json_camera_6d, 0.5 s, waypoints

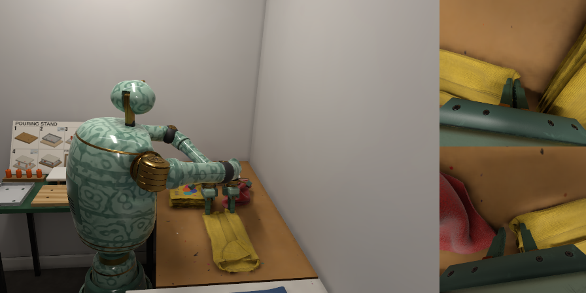R 55 306 1697, -2 99 17, 24 17 -95, 31. L -58 310 1655, -3 99 15, -23 -16 96, 4. Base. Camera 878, 7 -94 -34
{"right": {"position": [0.055, 0.306, 1.697], "rotation": [0.969, -0.024, 0.244, 0.244, 0.171, -0.955], "gripper": 0.031}, "left": {"position": [-0.058, 0.310, 1.655], "rotation": [-0.974, 0.005, -0.228, -0.226, -0.156, 0.962], "gripper": 0.004}, "base": [0.000, 0.000, 0.000]}

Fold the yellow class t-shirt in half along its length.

{"right": {"position": [0.057, 0.310, 1.695], "rotation": [0.969, -0.024, 0.246, 0.247, 0.112, -0.963], "gripper": 0.017}, "left": {"position": [-0.058, 0.311, 1.655], "rotation": [-0.974, 0.004, -0.228, -0.226, -0.156, 0.962], "gripper": 0.005}, "base": [0.000, 0.000, 0.001]}
